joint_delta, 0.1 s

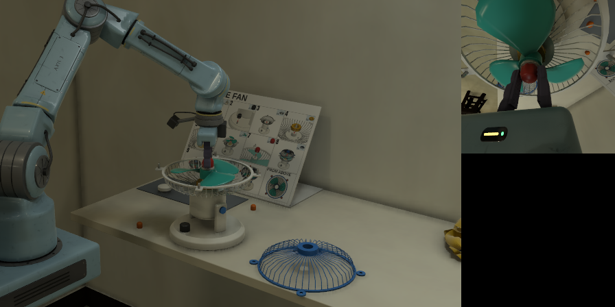R joints -26 47 -62 105 29 70 -18, 539 -116 201, 0 1 -100, 84 55 0, 26. Torso joints 541. Camera -748 -1129 735, 77 56 -30, 60 -80 2

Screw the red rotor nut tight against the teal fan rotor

R479559423491540571708474
